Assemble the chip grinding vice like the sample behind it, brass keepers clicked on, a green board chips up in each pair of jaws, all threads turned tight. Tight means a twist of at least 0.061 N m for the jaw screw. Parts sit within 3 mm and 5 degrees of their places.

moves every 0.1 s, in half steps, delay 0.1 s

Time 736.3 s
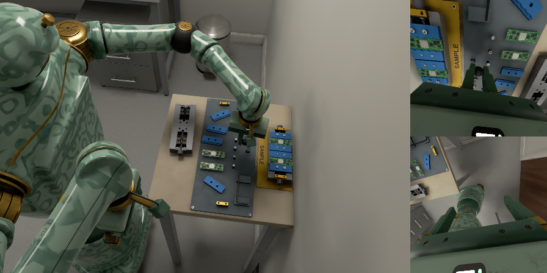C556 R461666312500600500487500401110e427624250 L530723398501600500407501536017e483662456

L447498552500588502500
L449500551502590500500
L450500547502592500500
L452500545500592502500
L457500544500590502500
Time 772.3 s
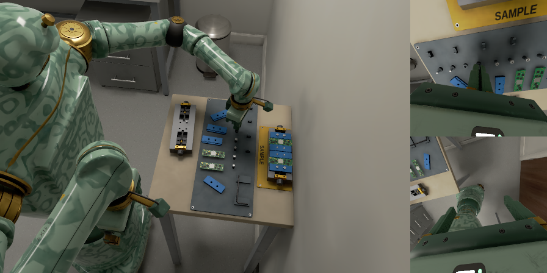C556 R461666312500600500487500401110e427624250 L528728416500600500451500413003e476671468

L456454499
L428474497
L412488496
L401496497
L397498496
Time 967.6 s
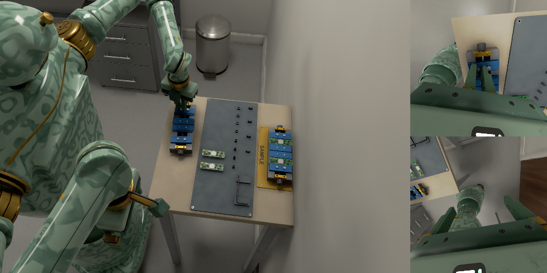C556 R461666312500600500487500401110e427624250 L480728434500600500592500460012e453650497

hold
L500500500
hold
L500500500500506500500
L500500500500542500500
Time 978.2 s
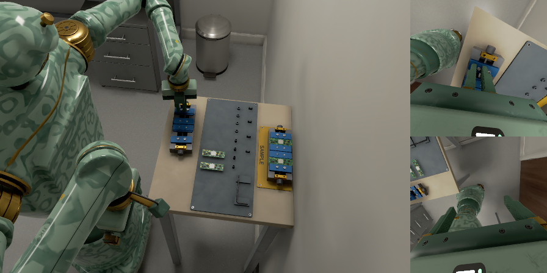C556 R461666312500600500487500401110e427624250 L480729433500600500600500505012e451658499

L498492502500470500500
L498486500500442500500e500484502
L500490500500414500500
L500496500500396500500
L500500500500390500500
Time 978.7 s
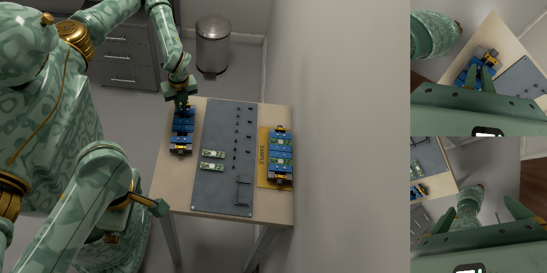C556 R461666312500600500487500401110e427624250 L480727434501600499585500553012e451656499

L500500500500388500500
L500498500500388500500
L498498500498388500500e500490500
L498500500498388500500
L500500502500388500500
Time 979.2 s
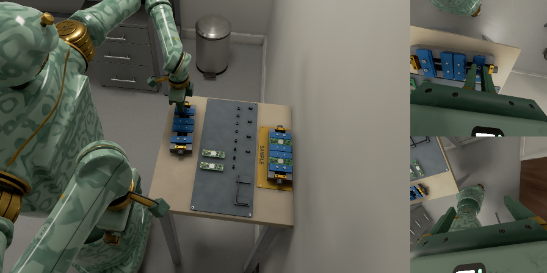C556 R461666312500600500487500401110e427624250 L480727434501600499495501600012e451655499

L500500502500388500500
L500498500500390500500
L500498500500388500500e504488499
L500500500498388500500
L498500500498388500500
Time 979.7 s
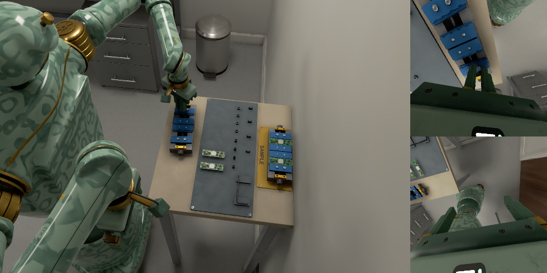C556 R461666312500600500487500401110e427624250 L480727434501600500410501544012e451653498

L498500500500386502500
L500498500500388502500
L500498500500388500500e502486500
L498500500498388500500
L498500500498390500500
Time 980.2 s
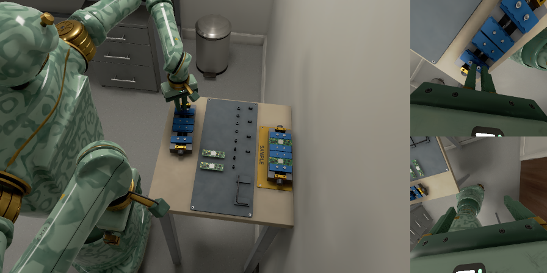C556 R461666312500600500487500401110e427624250 L480727434501600500419501442012e452651498

L500500502500388500500
L500498500500388502500
L500498500498388502500
L500500500498388500500e500486500
L498500500500386500500
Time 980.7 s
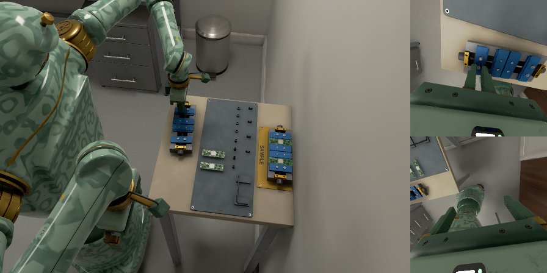C556 R461666312500600500487500401110e427624250 L480727434500600499512499401012e452649498

L500498500500388500500
L500498500500388500500
L498500500498396500500
L498500500498438500500
L500498500500478500500
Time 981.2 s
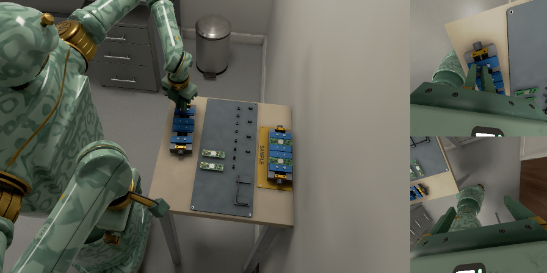C556 R461666312500600500487500401110e427624250 L480727434500600499590499456012e452648497

hold
hold
L500504500
L500510502
L500510502
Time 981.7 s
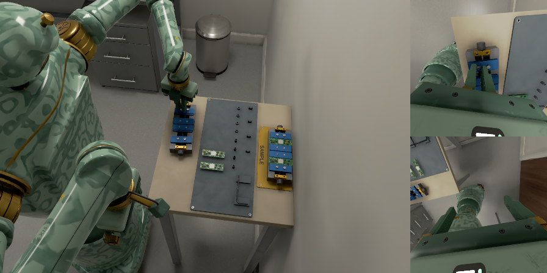C556 R461666312500600500487500401110e427624250 L480728434500600499592499460012e453648497

L498506500500500500488
hold
hold
hold
L500500500500508500500
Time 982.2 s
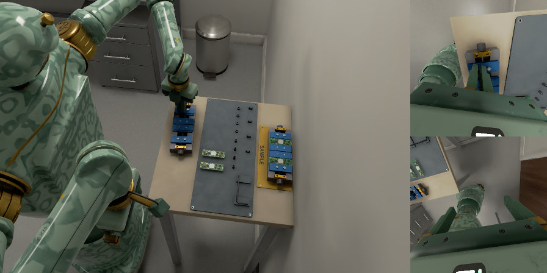C556 R461666312500600500487500401110e427624250 L480729434501600500592499460006e453649497

L498500500500544500500
L498500500500582500500
L498500500500602500500
L498500500500612500500
L498500500502616500500e502504498
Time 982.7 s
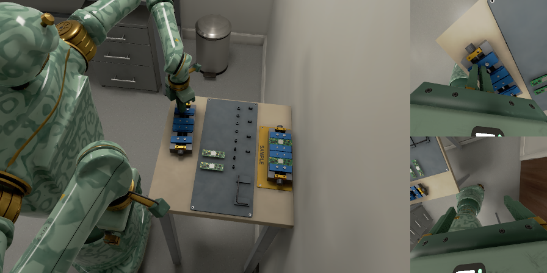C556 R461666312500600500487500401110e427624250 L480729434500600499540499408006e452651498

L498502500502616500500
L498500500500614500500
L498500500500616500500
L498500502502616500500e500502502
L498500502502616498500
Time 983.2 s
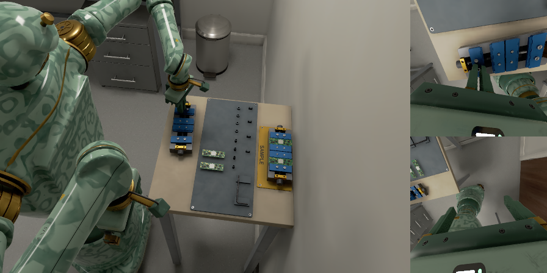C556 R461666312500600500487500401110e427624250 L480729434500600500435500424006e452652498

L498502500500616498500
L498502500500616500500
L500500500502614500500
L500500500502614500500e500502502
L500500500500616500500
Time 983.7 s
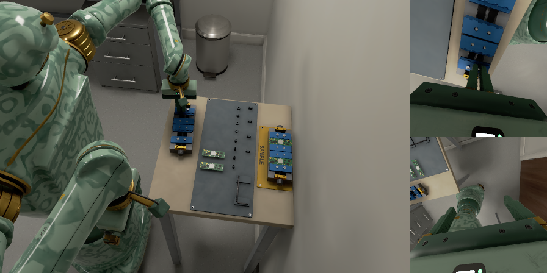C556 R461666312500600500487500401110e427624250 L480729434500600500403500523006e452654498

L500500500500618500500
L500500500500616498500
L500500500500616498500e498502502
L500500500500616498500
L500500500500614500500
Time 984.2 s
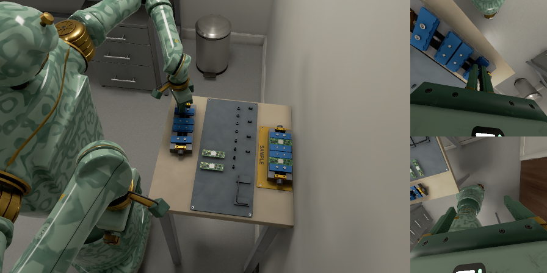C556 R461666312500600500487500401110e427624250 L480729434501600500478501597006e451655498

L500500500502616500500
L500500500500616498500
L498500500500616498500
L498500498500616500500e500500500
L498500498500608500500
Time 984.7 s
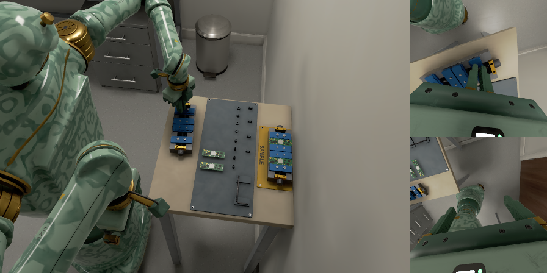C556 R461666312500600500487500401110e427624250 L480729434501600500577499564006e451657499

L498502498500598500500
L498502498500578500500
L498500498500554500510
L498500498500528500506
hold
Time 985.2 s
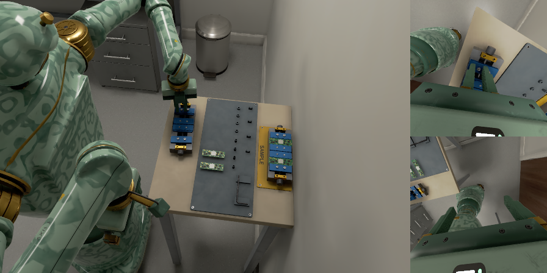C556 R461666312500600500487500401110e427624250 L480729434501600500600499506012e451658499

hold
L500498500500496502500
L500492500500472502500
L500486500498442500500
L498490502498414498500
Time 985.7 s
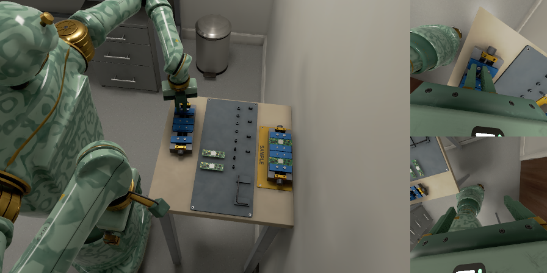C556 R461666312500600500487500401110e427624250 L480728434500600499596500527012e451657499

L498496502500396500500e502488498
L500498500500390502500
L500498498500388500500
L500500500500388500500
L500500502498388500500
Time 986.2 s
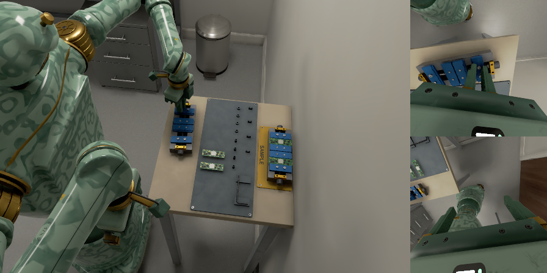C556 R461666312500600500487500401110e427624250 L480727434501600500526500597012e451655499

L500500500498388500500e502490498
L500498500500388500500
L500498500500390500500
L498500500500390500500
L498500500500388502500
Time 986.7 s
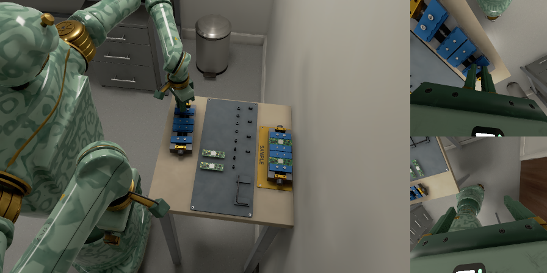C556 R461666312500600500487500401110e427624250 L480727434501600500428501569012e451653498

L500498500498388502500
L500500500498388500500e503486496
L498500502500388500500
L498498500500388500500
L500500500500388500500
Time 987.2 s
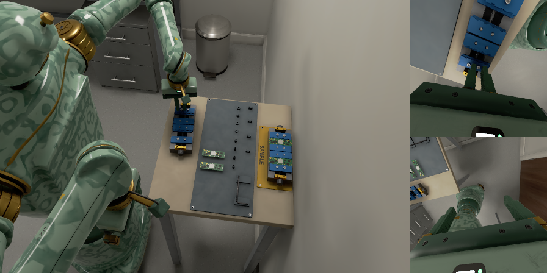C556 R461666312500600500487500401110e427624250 L480727434501600500404501470012e452651498

L500500500500388502500
L500498500498388502500
L500498500498388500500
L498500500500388500500e502490498
L498500500500390500500
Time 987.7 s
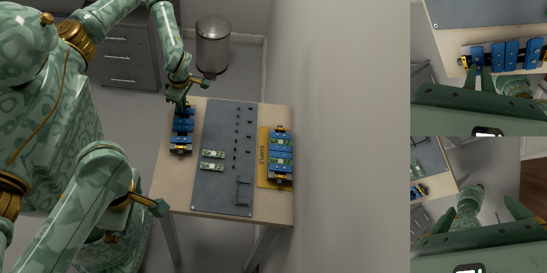C556 R461666312500600500487500401110e427624250 L480727434500600500481500402012e452650497

L500498500500390500500
L500498500498388500500
L500500502498388500500e495504503
L498500502500388500500
L498500500500396500500
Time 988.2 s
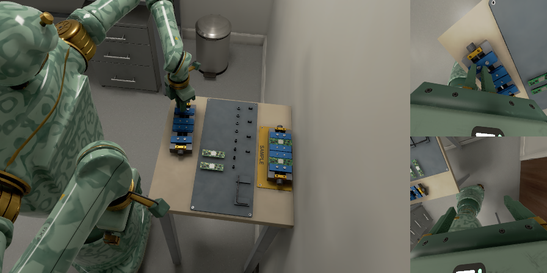C556 R461666312500600500487500401110e427624250 L480727434500600500576500435012e452649497

L500498498498436500500
L500498500498478500500
hold
hold
L500506500502500500500
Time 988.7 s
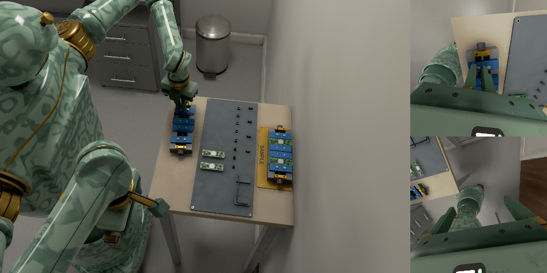C556 R461666312500600500487500401110e427624250 L480727434501600499591499459012e452649498

L498510500
L498508500
L500506500500500500488
hold
hold
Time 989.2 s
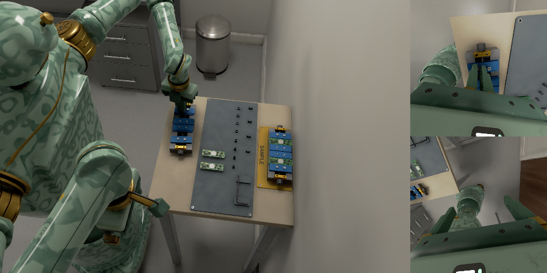C556 R461666312500600500487500401110e427624250 L480729434500600500592500460007e453649497

hold
L500502500500508500500
L500502500500546500500
L500502500500586500500
L500502500500606500500
L498502500500608500500
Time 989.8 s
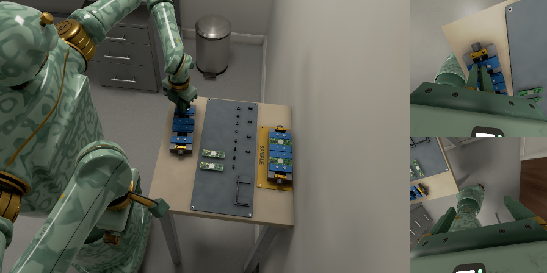C556 R461666312500600500487500401110e427624250 L480729434500600500566500425007e453651497

L498502500500608500500
L500502500500610500500
L500502500502610500500e502502500
L498502500502610498500
L498502500500608498500
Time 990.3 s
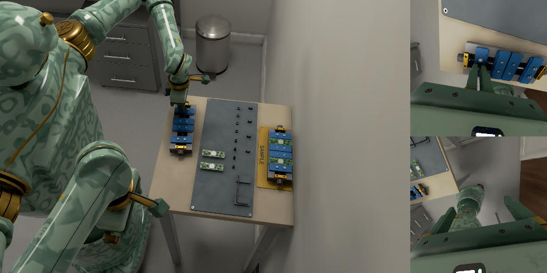C556 R461666312500600500487500401110e427624250 L480729434501600500469501405007e453652498

L498502500500610500500
L498502500502610500500
L498502500502610500500e500502502
L498502500500610500500
L500502502500608500500
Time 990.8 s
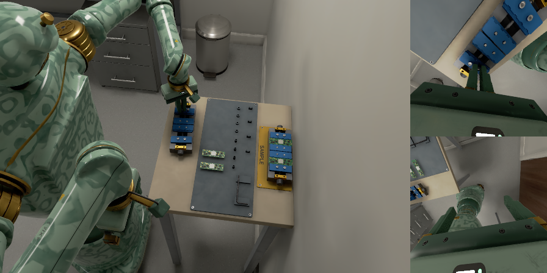C556 R461666312500600500487500401110e427624250 L480729434501600500403501477007e452654498

L500502502500608498500
L498502500500608498500
L498502500502598498500
L500502500502588500500e505498497
L500502500500574500500
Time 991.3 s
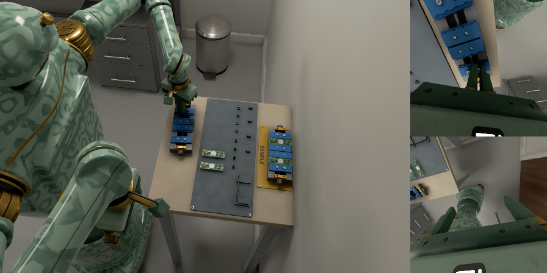C556 R461666312500600500487500401110e427624250 L480729434501600500426501567006e451655498

L500502500500560500500
L500502500500550500500
L500502500500542500500
L500502500500538498500
L500502498500532500500
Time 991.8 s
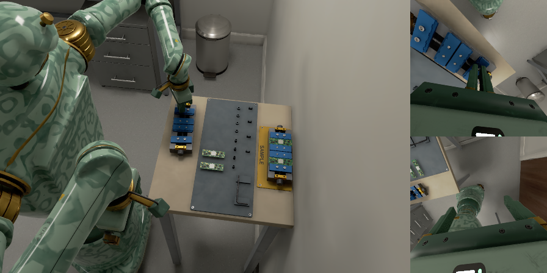C556 R461666312500600500487500401110e427624250 L480729434501600500466501594006e451656499

L500502498500520500500
hold
hold
L500500500500500500500
hold
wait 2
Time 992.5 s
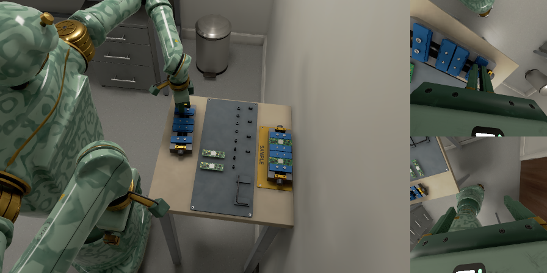C556 R461666312500600500487500401110e427624250 L480729434501600500477500597006e451656498

L500500500500500500510
L500500500500500500506
hold
hold
L498498500500498500500
L500492498498478500500
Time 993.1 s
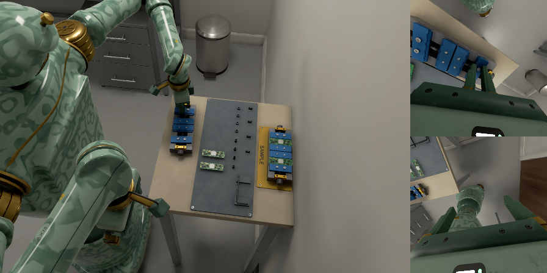C556 R461666312500600500487500401110e427624250 L480729434500600500477500597012e451656498

L500486498498450500500
L502488500500422500500
L506494501500400500500
L508498499500392500500
L508500499500390500500e507492497
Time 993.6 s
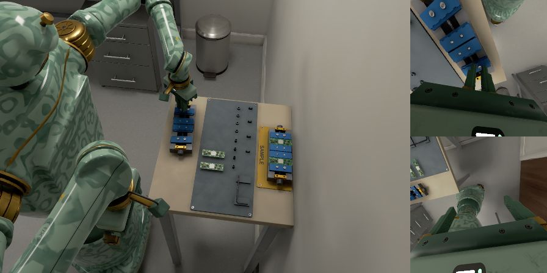C556 R461666312500600500487500401110e427624250 L481727434501600500416501554012e452655498

L508500499498388500500e507490493
L508498499498390500500e507490493
L508500501500392500500e507492495
L508500501500390500500e507492495
L508500499498388500500e507488495
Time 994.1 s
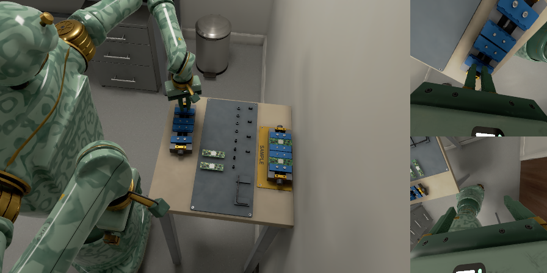C556 R461666312500600500487500401110e427624250 L483727434501600500411501454012e453652497

L508498499498388500500e507492493
L508498499500390502500e507494495
L506500501500390502500e507490495
L504500501498390500500
L502498498498388498500
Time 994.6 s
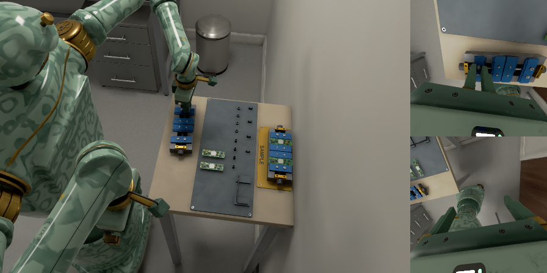C556 R461666312500600500487500401110e427624250 L486727434500600500497500400012e455650496

L500498500500390500500
L498498500500390500500
L498500500498390500500
L500500500498392500500e500490498
L500498502500428500500
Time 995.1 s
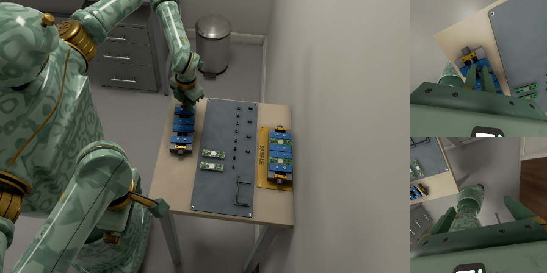C556 R461666312500600500487500401110e427624250 L486727434500600500585500448012e455647495

L500500500500472500500
L500500500
L500498500500500500500
hold
L498500500
L498502500
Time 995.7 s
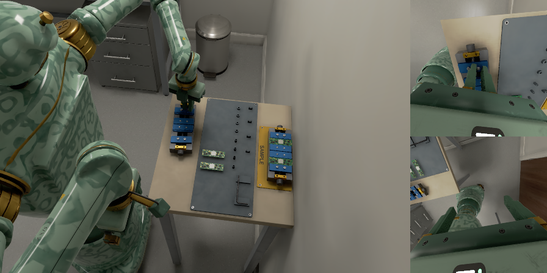C556 R461666312500600500487500401110e427624250 L486727434500600500591500459012e456647495

L498506498498498500500
hold
L500502500500500500488
hold
hold
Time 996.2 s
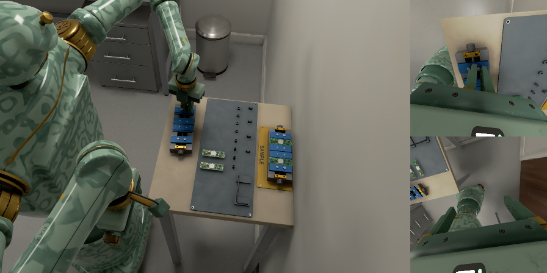C556 R461666312500600500487500401110e427624250 L486728433500600500591500460006e456647495

hold
L500502500500502500500
L500502500500534500500
L500502500500574498500
L500502500500600498500
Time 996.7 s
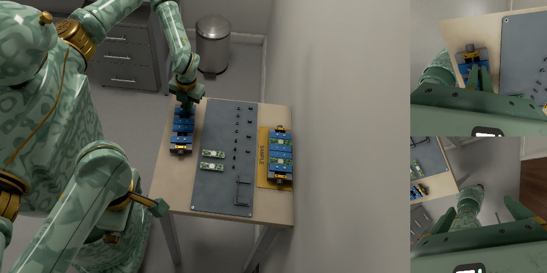C556 R461666312500600500487500401110e427624250 L486728433500600500583500443006e455648495

L500502500500612500500
L500502500500618500500
L500502500500618500500e500502502
L500502500500616500500
L500502500502618498500
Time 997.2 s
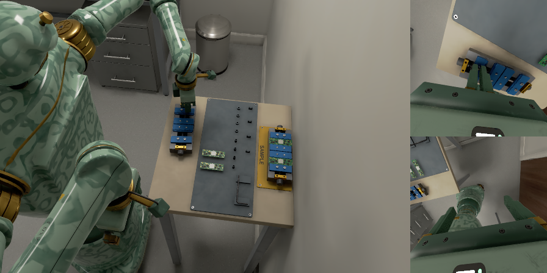C556 R461666312500600500487500401110e427624250 L486728434500600500491500400006e455650496

L500502500500618498500
L500502500500616500500
L500502498502616500500
L498502498500616498500
L498502498500618500500
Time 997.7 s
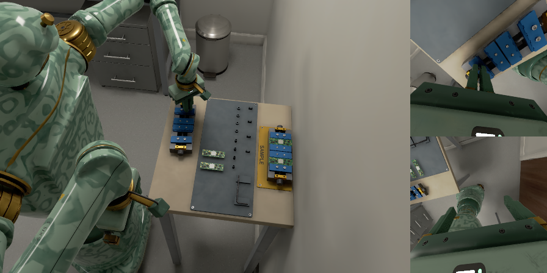C556 R461666312500600500487500401110e427624250 L486728434500600501407500464006e455653496

L498502498500618500500e500506498
L498502498500616500500
L498502498500616500500
L498502498500618500500
L498502498500616500500
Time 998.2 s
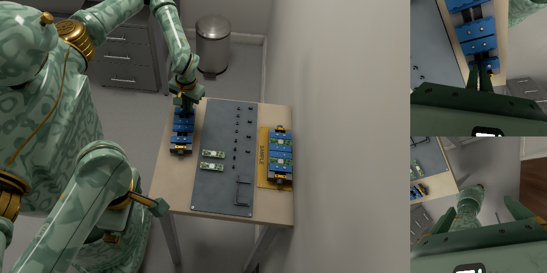C556 R461666312500600500487500401110e427624250 L486728433501600500426500567006e454655496

L498502498500618500500
L498502498500618500500e497502504
L498502498500616500500
L498502498500618500500
L498502500500618500500
